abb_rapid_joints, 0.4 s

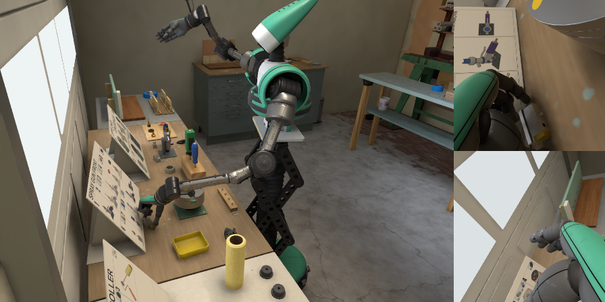R joints 101 56 -58 115 -126 101 -46, 508 -222 633, 76 40 -51, 40 -91 -11, 96, tips 15 -12 123, 21 106 124, 4 106 125, -13 107 122, -28 104 102. L joints 19 34 -10 66 66 -53 -84, 539 370 19, 31 20 -93, -52 86 1, 43, tips 15 -7 124, 15 -87 125, 7 -44 74, -10 -40 66, -22 -39 60. Torso joints 416. Base. Camera 347 1384 832, -9 -89 -45, -100 9 3
T_ROB_R: MoveAbsJ [101.1,55.8,-57.8,115.3,-126.4,100.5,-46.3], vmax, fine, tool0;
T_ROB_R: g_MoveTo 96.0;
T_ROB_R: Set_thumb [14.9,-12.0,123.1];
T_ROB_R: Set_index [21.1,105.6,124.2];
T_ROB_R: Set_middle [3.9,106.3,125.3];
T_ROB_R: Set_ring [-12.5,106.7,121.6];
T_ROB_R: Set_little [-28.2,104.4,102.2];
T_ROB_L: MoveAbsJ [18.6,33.9,-9.8,66.4,66.2,-52.6,-83.8], vmax, fine, tool0;
T_ROB_L: g_MoveTo 43.3;
T_ROB_L: Set_thumb [15.1,-6.9,124.1];
T_ROB_L: Set_index [15.1,-86.6,125.5];
T_ROB_L: Set_middle [6.6,-43.7,74.2];
T_ROB_L: Set_ring [-9.8,-40.4,65.9];
T_ROB_L: Set_little [-21.6,-39.1,59.7];
Set_torso [416.1];
Set_base [0.0,0.0,0.0];

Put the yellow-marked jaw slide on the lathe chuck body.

T_ROB_L: g_MoveTo 34.8;
T_ROB_L: Set_thumb [15.1,-12.9,124.1];
T_ROB_L: Set_index [15.1,-81.6,125.5];
T_ROB_L: Set_middle [6.6,-43.7,74.3];
T_ROB_L: Set_ring [-9.8,-40.4,65.8];
T_ROB_L: Set_little [-21.2,-39.1,58.9];
